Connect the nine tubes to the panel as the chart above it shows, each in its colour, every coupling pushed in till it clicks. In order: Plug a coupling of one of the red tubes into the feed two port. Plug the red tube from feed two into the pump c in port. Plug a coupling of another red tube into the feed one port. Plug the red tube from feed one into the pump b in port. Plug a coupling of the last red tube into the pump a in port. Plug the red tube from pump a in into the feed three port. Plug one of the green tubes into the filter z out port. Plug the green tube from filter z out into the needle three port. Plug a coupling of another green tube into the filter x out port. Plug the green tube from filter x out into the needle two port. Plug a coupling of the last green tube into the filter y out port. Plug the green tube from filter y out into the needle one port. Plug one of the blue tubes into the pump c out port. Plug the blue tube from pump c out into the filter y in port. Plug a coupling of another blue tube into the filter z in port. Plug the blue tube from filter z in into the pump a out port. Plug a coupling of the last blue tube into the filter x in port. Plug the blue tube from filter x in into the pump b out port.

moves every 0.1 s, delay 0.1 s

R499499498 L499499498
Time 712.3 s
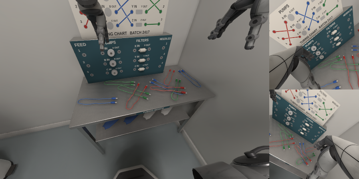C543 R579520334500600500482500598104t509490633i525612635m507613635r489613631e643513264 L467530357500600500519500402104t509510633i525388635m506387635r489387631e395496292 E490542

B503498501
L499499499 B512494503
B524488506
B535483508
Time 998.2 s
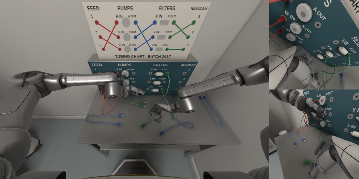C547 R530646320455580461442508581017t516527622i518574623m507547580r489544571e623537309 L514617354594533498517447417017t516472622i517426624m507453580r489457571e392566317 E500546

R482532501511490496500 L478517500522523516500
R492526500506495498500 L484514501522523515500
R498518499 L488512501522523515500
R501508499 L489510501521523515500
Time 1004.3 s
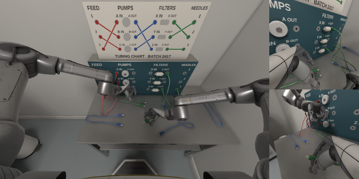C547 R523652318441574467452500588002t518539622i519564624m507549567r489547560e630561303 L501630354562575479468500405017t516472622i517426624m507453580r489457571e396540320 E500546

R528485505497528505500t503525489i506476485
R528486507496529505500t503525489
R529486510496532505500t503525489
R532485514496535504500t503524489
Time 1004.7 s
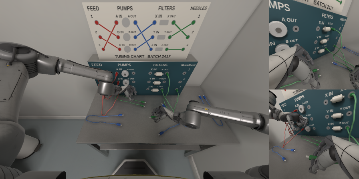C547 R534645322428568490490504599001t518539622i519564624m507549567r489547560e646579272 L500630355562575479468500405017t516472622i517426624m507453580r489457571e396540321 E500546

R533485516495536504500t503524489e498540445
R534486517493536504500t503524489e493537458
R534486518491535504500t502524489e490531475
R534486520489534504500t502524489e490523493
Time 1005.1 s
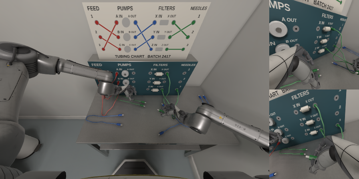C547 R548639331427565520538514591001t518539622i519564624m507549567r489547560e647592249 L500630355562575479468500405017t516472622i517426624m507453580r489457571e396540321 E500546

R534487522487533505500t502524489
R534486524485531507500t502524489
R535487525484529509500t502524489e496499522
R536488527482527512500t502524489e499493523
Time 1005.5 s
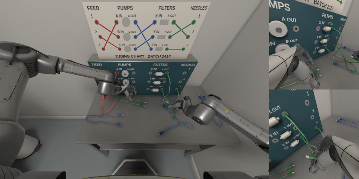C547 R565632342435565540573538556001t518539622i519564624m507549567r489547560e644597251 L501630355562575479468500405017t516472622i517426624m507453580r489457571e396540321 E500546

R537489528482525517500t502524489
R537490529484522521500t502524489
R537491530486519524500t502524489i505475484
R536494530489517527500t502524489
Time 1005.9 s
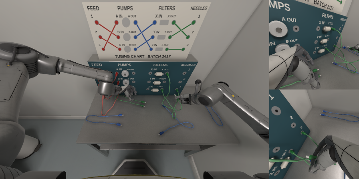C547 R578629353433558546572565524001t518539622i519564624m507549567r489547560e644596255 L501630355562575479468500405017t516472622i517426624m507453580r489457571e396540321 E500546

R534497530493515529500t502524489
R531500531496513529500t503524489e486524502
R527501532498511527500t502524489e482526508
R520501532499509521500t502524489e482521516
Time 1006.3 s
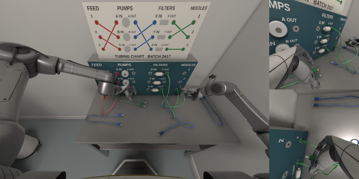C547 R592627367424533555541591503001t518539622i520564624m507549567r489547560e641601256 L500630355562575479468500405017t516472622i517426624m507453580r489457571e396540321 E500546

R512500531500506512500t502524489
R504499527501503505500t502524489
R500498519t503524489 L499499499
R499499510t503524489
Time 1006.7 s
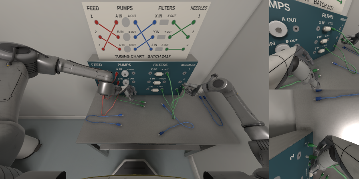C547 R596627380423520560525597500001t518539622i520564624m507549567r489547560e635606263 L500630355562575479468500405017t516472622i517426624m507453580r489457571e396540320 E500546

R499499503t503523490i504477485
Rt502517494i503481490
R498498499t501512496i502487493m500500499r500500499
Rt501511496i502488494
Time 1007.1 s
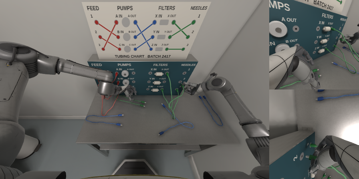C547 R596627382423521561526597500002t518539622i519564624m507549567r489547560e634606266 L500630355562575479468500405017t516472622i517426624m507453580r489457571e396540321 E500546

Rt501511496r499500500
Rt501512496m500500501r500500501
R498498499
hold
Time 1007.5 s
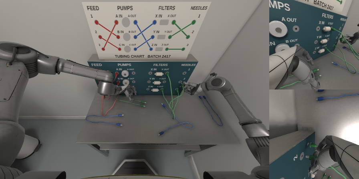C547 R596627382423521561526597500002t518538622i519564624m507549567r489547560e634606266 L501630355562575479468500405017t516472622i517426624m507453580r489457571e396540321 E500546

hold
hold
hold
hold
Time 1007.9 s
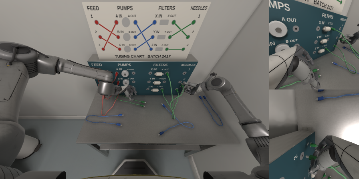C547 R596627382423521561526597500002t518538622i519564624m507549567r489547560e634606266 L501630355562575479468500405017t516472622i517426624m507453580r489457571e396540321 E500546

hold
hold
hold
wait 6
R499499502498498500500
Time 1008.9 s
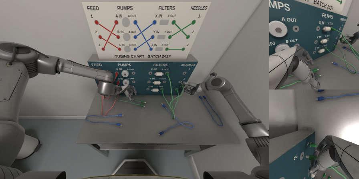C547 R596627382423521561526597500002t518538622i519564624m507549567r489547560e634606266 L500630355562575479468500405017t516472622i517426624m507453580r489457571e396540321 E500546

R499499506497495500500
R499498509497494500500
R498499509497495500500
R498498507
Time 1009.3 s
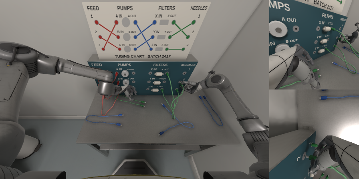C547 R596627385419523555526597498002t518538622i519564624m507549567r489547560e633604271 L500630355562575479468500405017t516472622i517426624m507453580r489457571e396540321 E500546

R499498507
R499498508
R499499510
R499499511t502514495i503485493
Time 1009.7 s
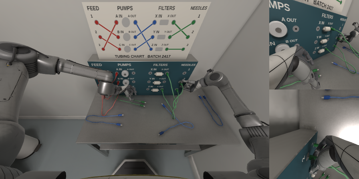C547 R596627388419523553526597497002t518538622i519564624m507549567r489547560e632603276 L500630355562575479468500405017t516472622i517426624m507453580r489457571e396540321 E500546

R499498511t502517494i503483491
Rt502519492i504481489
Rt503522491i505479488
R499498495t503524489i505477486
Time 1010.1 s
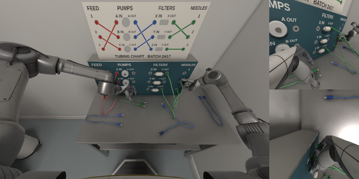C547 R596627391419523553526597497002t518538622i519564623m507549567r489547560e630602279 L501630355562575479468500405017t516472622i517426624m507453580r489457571e396540321 E500546

R499498490t503525489i505476486
R498499490t503525489i505476485
Rt503525489
R499498493t503524489
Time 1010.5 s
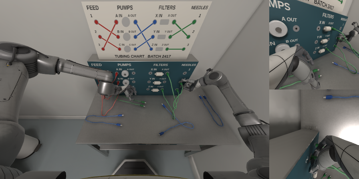C547 R595627389419523554526597497001t518539622i519564623m507549567r489547560e631602276 L500630354562575479468499405017t516472622i517426624m507453580r489457571e395540319 E500546

Rt503524489
Rt503524489
Rt503524489
Rt503524489
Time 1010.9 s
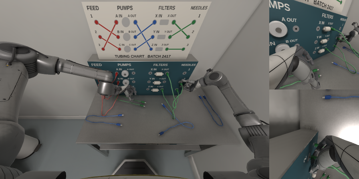C547 R595627389419523553526597497001t518539622i519564623m507549567r489547560e632603276 L500630354562575479468500405017t516472622i517426624m507453580r489457571e395540320 E500546

Rt503524489
Rt503524489
Rt503520491i504479488
R499498501t502515494i503484492m500501498r500501499
R499498505t501512496i502487494m500500499r500500499
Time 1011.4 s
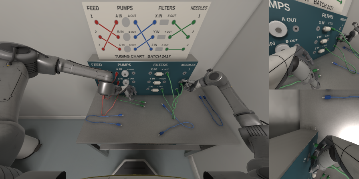C547 R596627389419523554526597497001t518539622i519564623m507549567r489547560e632603276 L500630354562575479468500405017t516472622i517426624m507453580r489457571e396540320 E500546

R499498508t502512496
R499498509t502515495i501484492m500500501r500499501
R498499508t503518493i504482491m500500501
Rt503521492i504480489
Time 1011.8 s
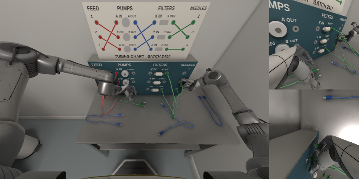C546 R596627391419523553526597497002t518538622i519564623m507549567r489547559e631602279 L500630355562575479468500405017t516472622i517426624m507453580r489457571e396540321 E500546

R498498500t503523490i505478487
R498498496t503525488i505476485
R498499496t503525488
Rt503525489
